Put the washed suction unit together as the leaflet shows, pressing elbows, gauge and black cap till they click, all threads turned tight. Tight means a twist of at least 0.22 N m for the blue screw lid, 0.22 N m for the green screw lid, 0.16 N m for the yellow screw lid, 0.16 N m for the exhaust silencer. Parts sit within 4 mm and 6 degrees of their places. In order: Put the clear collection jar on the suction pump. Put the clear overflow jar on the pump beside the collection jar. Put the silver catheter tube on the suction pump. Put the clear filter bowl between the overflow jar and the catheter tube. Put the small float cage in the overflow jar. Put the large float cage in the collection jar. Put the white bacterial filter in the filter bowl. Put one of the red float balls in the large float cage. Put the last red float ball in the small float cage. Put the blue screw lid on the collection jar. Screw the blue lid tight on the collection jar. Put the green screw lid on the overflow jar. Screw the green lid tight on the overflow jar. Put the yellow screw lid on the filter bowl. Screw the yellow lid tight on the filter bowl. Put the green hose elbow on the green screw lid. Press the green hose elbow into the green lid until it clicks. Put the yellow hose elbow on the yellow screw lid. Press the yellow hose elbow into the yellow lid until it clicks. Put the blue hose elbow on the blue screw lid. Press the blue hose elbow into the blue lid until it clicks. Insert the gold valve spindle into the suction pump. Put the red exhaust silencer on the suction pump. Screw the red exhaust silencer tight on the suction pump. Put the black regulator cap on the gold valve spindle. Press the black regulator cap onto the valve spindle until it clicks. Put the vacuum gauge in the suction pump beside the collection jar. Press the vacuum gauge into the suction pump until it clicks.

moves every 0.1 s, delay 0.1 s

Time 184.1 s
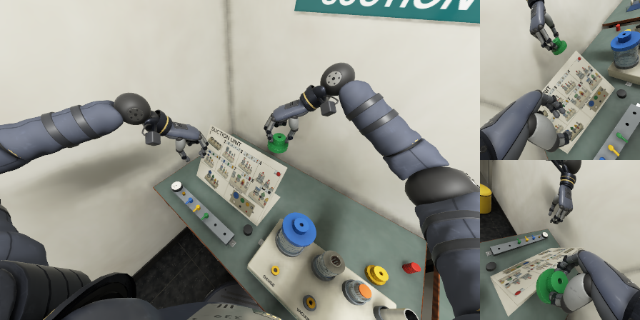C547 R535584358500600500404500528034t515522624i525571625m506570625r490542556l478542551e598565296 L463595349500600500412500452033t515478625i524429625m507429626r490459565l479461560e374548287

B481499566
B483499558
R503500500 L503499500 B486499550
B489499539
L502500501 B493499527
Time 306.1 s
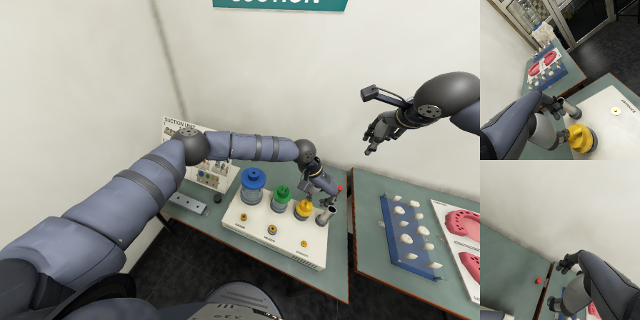C547 R599577343500600500552500585052t515513624i524580626m507580625r490540566l479539560e633534254 L570626323500600500406500533024t515473624i524433625m506434625r490459566l478461560e470564326

hold
hold
L500502500
L500505500
L500506500
L499508499
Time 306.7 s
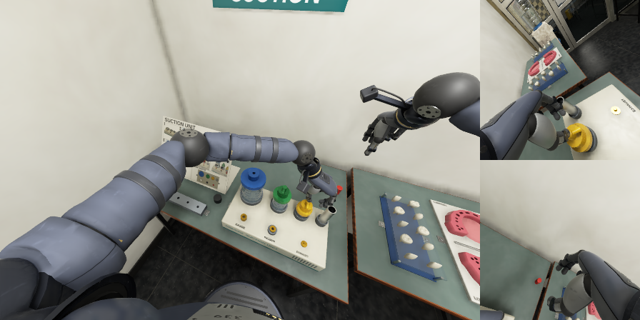C547 R599577343500600500552500585052t515513624i524580626m507580625r490540566l479539560e633534254 L570627323500600500406500533024t515473624i524433625m506434625r490459566l478461560e470565326

L500511500
L500514500
L499515501
L499516501
L499517501t501499501
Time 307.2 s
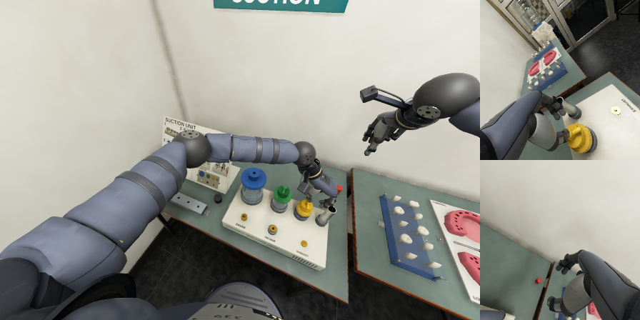C547 R600577343500600500552500585052t515513624i524580626m507580625r490540566l479539560e633534255 L570628323500600501406500533024t514473624i524433625m506434625r490459566l478461560e471565326

hold
hold
L501493501t501504501i500497500m500496500e496505500
L499485500e492504501
L498477501499499498500m500497500e491494504
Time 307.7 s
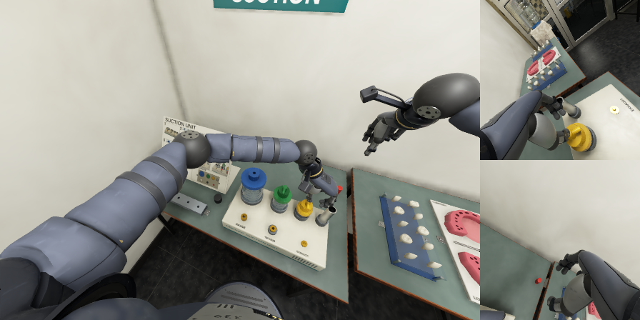C547 R599577343500600500552500585052t515513624i524580626m507580625r490540566l479539560e633534255 L570627323498600501406498533025t515473624i524433625m506433625r490459566l478461560e471566326

L492475499t500501500
L483474498500499499500
L473478498500498500500
L464485499500497500500
L456492500500497500500
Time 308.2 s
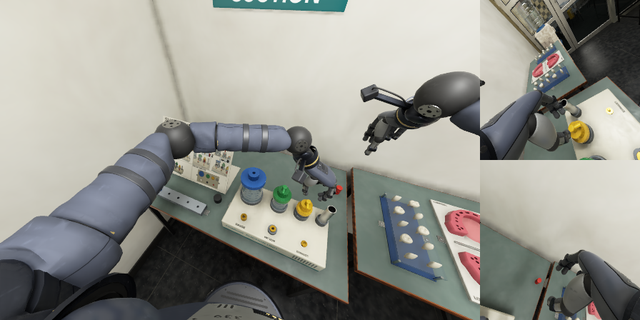C547 R599577343500600500552500585052t515513624i524580626m507580625r490540566l479539560e633534255 L561613322500600500405500531030t515476625i524430625m506430625r490459566l478461560e462560329

L450497499499497500500e450494503
L447500498499497500500e447496499
L446503497500497501500e446499495
L447506497500497501500e447501491
L447508499499497501500e449499488
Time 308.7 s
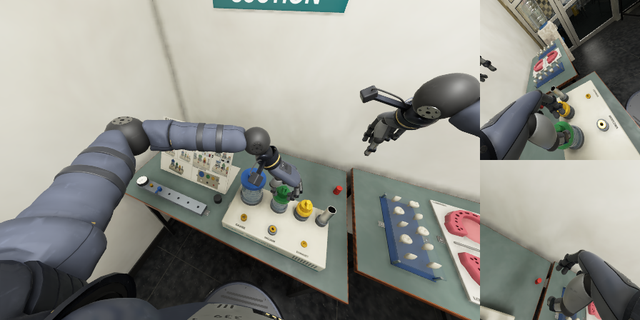C547 R599578343500600500552500585052t515513624i524580626m507580625r490540566l479539560e633534254 L534613321500600501403500525030t515476625i524430625m506430625r490459566l478461560e435558329

L447509500499497500500
L447510501500496500500
L447510503500496501500
L447511505499496501500
L448511507500496500500e457499470
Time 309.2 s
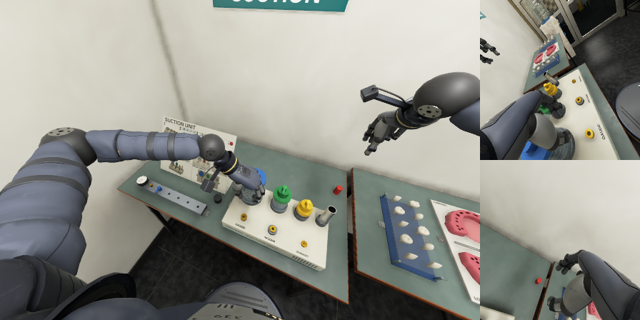C547 R599577343500600500552500585052t515513624i524580626m507580625r490540566l479539560e633534254 L505618322500600500402500518030t515476625i524430625m506430625r490459566l478461560e406559320

L449512509500496500500
L449512510500497501500
L449513512500496501500
L450514514500496500500
L451514516499496500500
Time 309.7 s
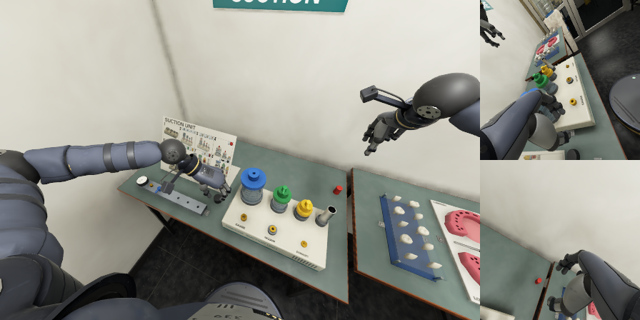C547 R599578343500600500552500585052t515513624i524580626m507580625r490540566l479539560e633534254 L477625328500600500401500510030t515476625i524430625m506430625r490459566l478461560e385559302

L451514518499496501500
L452515519500496501500
L453516520500496500500e490497484
L453516522500497500500e493496489
L453515523500497500500
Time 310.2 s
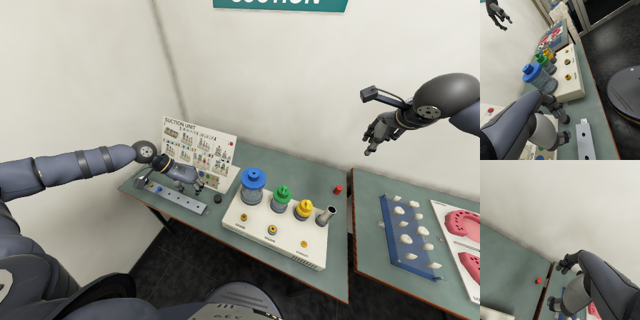C547 R599578343500600500552500585052t515513624i524580626m507580625r490540566l479539560e633534254 L451633338501600500400501503030t515476625i524430625m506430625r490459566l478461560e376559289

L454516522500496501500
L454516522501496501500
L454516522501497500500
L455517522500497500500
L455519522500497501500
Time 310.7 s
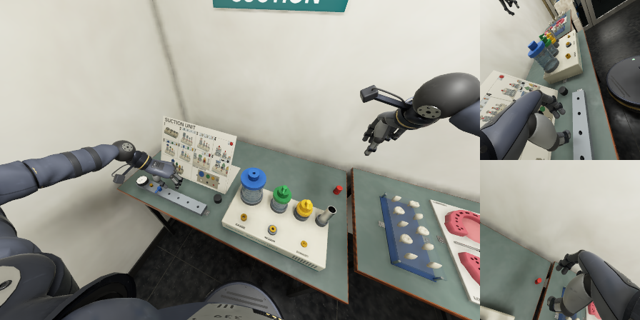C547 R599577343500600500552500585052t515513624i524580626m507580625r490540566l479539560e633534254 L426641351501600500400501497030t515476625i524430625m506430625r490459566l478461560e374560287

L456520522500497501500
L460521520500497500500
L465521517500497500500e513512516
L475519512
L485515508501499501500
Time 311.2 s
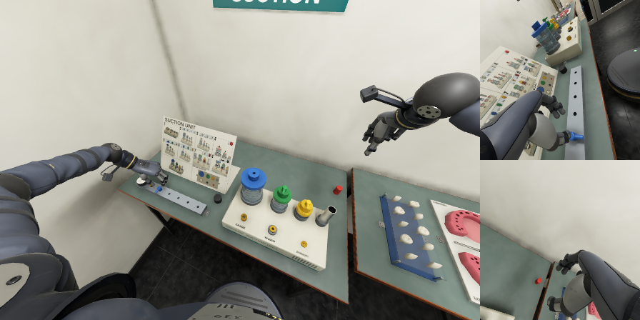C547 R599577343500600500552500585052t515513624i524580626m507580625r490540566l479539560e633534254 L405652361501600499400501491030t515476625i524430625m506430625r490459566l478461560e380567293

L494509503
hold
L500500500
hold
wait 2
L500509500
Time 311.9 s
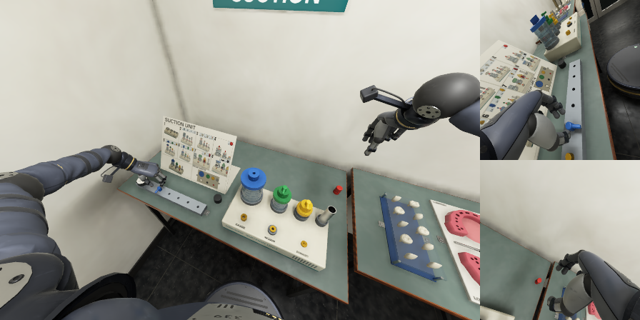C547 R599577343500600500552500585052t515513624i524580626m507580625r490540566l479539560e633534254 L402656362500600500400500491030t515476625i524430625m506430625r490459566l478461560e382570296

L500518500
L501521500
L500518500
L500511499
L500503500
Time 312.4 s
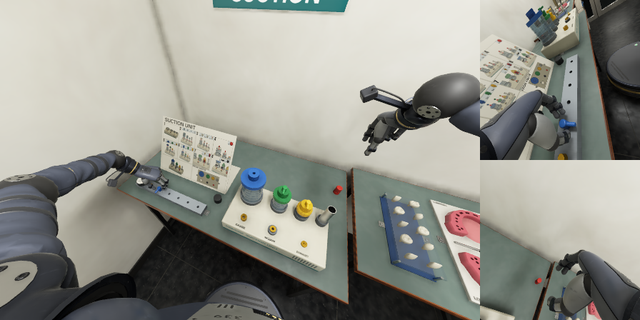C547 R599577343500600500552500585052t515513624i524580626m507580625r490540566l479539560e633534254 L402664362500600500400500491030t515476625i524430625m506430625r490459566l478461560e386575298

hold
hold
Lt500495500i500503500m500504500
Lt500494500i500504500m500505500
Lt500494500i500504500m500505500
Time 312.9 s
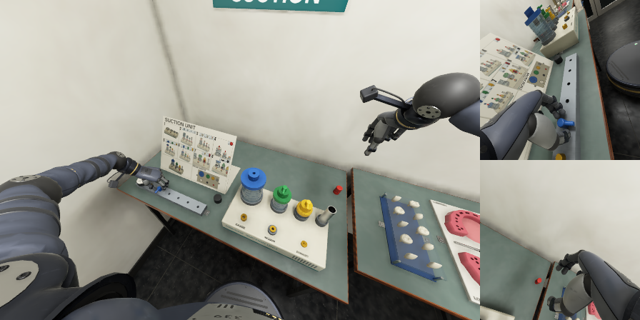C547 R599577343500600500552500585052t515513624i524580626m507580625r490540566l479539560e633534254 L402664363500600500400500491029t515475625i524431625m506431625r490459566l478461560e386575298

Lt499495500i500504500m500505500
Lt499495500i500504500m500505500
Lt500495500i500504500m500505500
Lt500497500i500504500m500505500
Lt500500499i500504500m500500499
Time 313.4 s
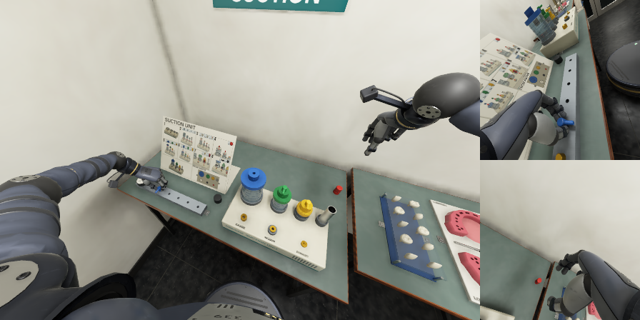C547 R599577343500600500552500585052t515513624i524580626m507580625r490540566l479539560e633534254 L402664363500600500400500491013t515467625i524438625m506439626r490459566l478461560e386575298

Lt500500499i500504500m500499499
Li500505500
Lt500498500i500501500m500501500
Lt501493498i499501499m500503499r500500498l500500499
L500499500r500500497l501500497
